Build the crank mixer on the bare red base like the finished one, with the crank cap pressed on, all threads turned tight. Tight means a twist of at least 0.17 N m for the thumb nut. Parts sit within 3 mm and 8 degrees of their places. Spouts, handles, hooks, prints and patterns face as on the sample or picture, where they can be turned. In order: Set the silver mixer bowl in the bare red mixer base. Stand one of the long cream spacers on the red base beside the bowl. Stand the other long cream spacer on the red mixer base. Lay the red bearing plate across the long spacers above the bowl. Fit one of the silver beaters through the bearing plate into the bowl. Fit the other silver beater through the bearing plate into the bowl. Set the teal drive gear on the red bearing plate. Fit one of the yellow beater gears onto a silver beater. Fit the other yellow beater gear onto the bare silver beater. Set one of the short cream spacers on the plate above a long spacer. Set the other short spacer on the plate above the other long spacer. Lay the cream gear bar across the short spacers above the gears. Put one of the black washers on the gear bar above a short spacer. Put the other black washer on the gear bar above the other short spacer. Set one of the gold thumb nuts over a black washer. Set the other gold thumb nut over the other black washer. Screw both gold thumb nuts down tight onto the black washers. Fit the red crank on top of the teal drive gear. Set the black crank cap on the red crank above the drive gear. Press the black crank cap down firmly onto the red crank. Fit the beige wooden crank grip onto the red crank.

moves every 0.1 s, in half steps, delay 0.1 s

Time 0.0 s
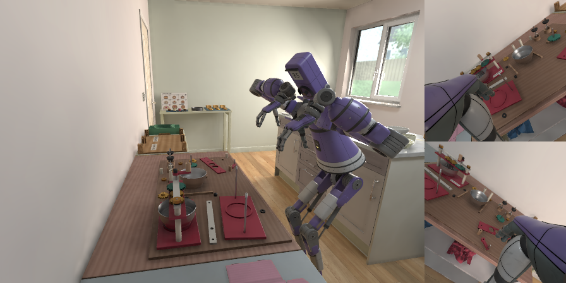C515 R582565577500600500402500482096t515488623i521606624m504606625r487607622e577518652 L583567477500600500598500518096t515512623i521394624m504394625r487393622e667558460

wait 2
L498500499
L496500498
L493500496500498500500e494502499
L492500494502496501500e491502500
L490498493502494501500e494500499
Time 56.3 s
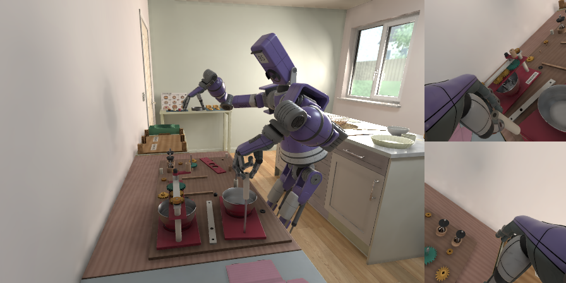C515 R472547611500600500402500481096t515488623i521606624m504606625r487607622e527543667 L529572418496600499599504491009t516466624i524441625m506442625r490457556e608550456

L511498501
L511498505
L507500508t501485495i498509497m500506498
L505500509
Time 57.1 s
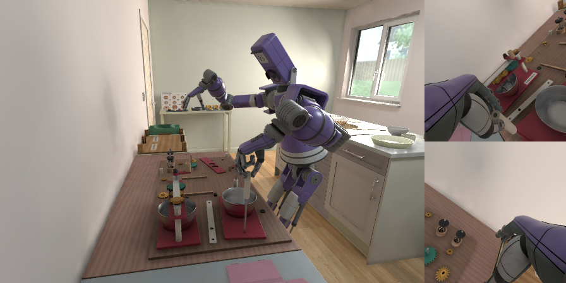C515 R472547611500600500402500481096t515488623i521606624m504606625r487607622e527543667 L530571420495600499599505491009t516466624i524441625m505442625r490457556e611551456

L491500500
L491500496
L493500492
L495500491t500485495
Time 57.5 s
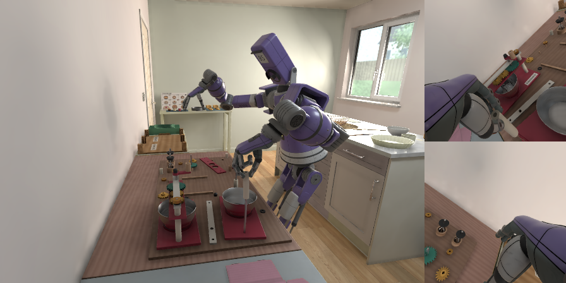C515 R472547611500600500402500481096t515488623i521606624m504606625r487607622e527543667 L528571419496600499599504491009t516466624i524441625m505442625r490457556e609550456

L501500494
L506500496
L509500500
L505500503
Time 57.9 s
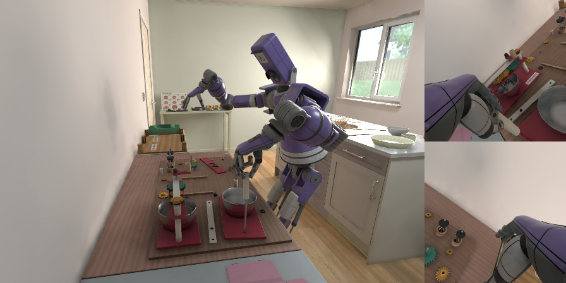C515 R472547611500600500402500481096t515488623i521606624m504606625r487607622e527543667 L529572419496600499599504491009t515465624i524441625m505442625r490457556e608550456

hold
hold
L500500500
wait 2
L502518501
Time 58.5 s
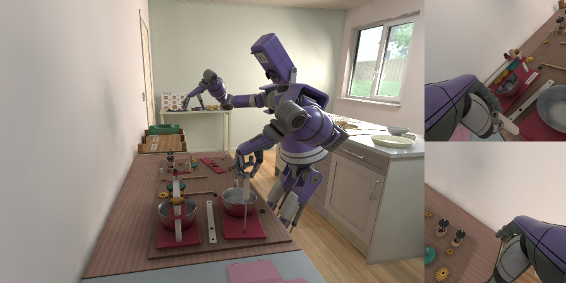C515 R472547611500600500402500481096t515488623i521606624m504606625r487607622e527543667 L529572419495600499599504491009t515465624i524441625m505442625r490457556e609550456

L502536501
L500546500
L500544500499500502500
L502544501
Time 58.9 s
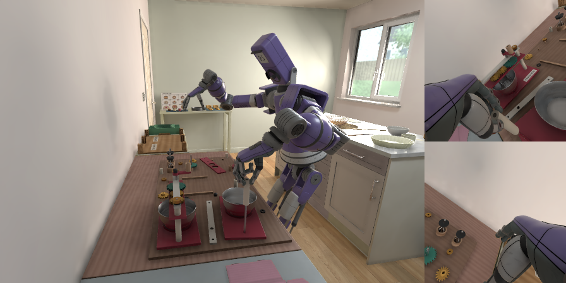C515 R472547611500600500402500481096t515488623i521606624m504606625r487607622e527543667 L529580419495600499599505491009t514465624i524441625m505442625r490457556e611555457

L502546501
L500546500
L501544498
L500546500499500502500
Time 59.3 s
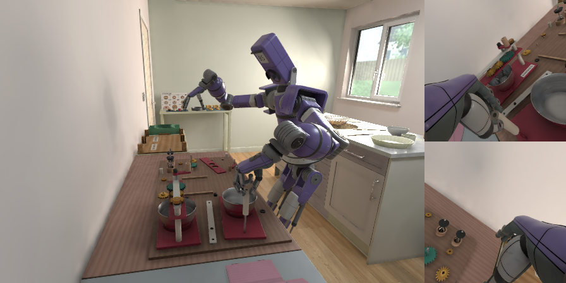C515 R472547611500600500402500481096t515488623i521606624m504606625r487607622e527543667 L529589419495600499599505491009t514465624i524441625m505442625r490457556e612559458

L500544500e508516506
L502546501
L503542499
L500542500
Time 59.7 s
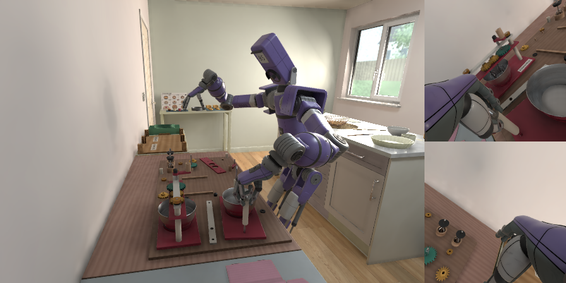C515 R472547611500600500402500481096t515488623i521606624m504606625r487607622e527543667 L530597419494600498599506491009t514465624i524441625m505442625r490457556e613562459

L500540500
L500530500
L502520501
L502510501
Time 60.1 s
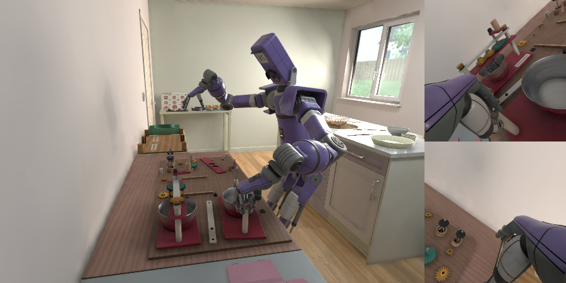C515 R472547611500600500402500481096t515488623i521606624m504606625r487607622e527543667 L530604419494600498599506491009t514465624i524441625m505442625r490457556e612566461

hold
L500500500t502486495i498510496m500507496
hold
Lt501490497i499507497m500506497
Lt500496499i500502499m500502499
